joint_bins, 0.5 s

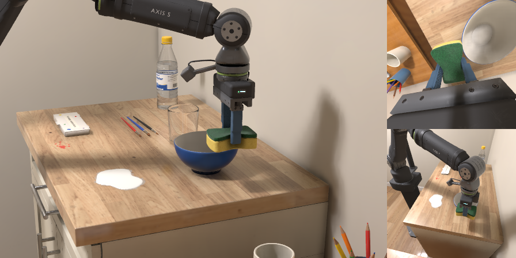R joints -60 49 54 0 77 -24, 360 591 121, 0 1 -100, -99 10 0, 44. Camera 1515 30 559, -88 36 -32, 38 93 1

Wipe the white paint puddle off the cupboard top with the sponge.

133 74 217 128 94 123 99
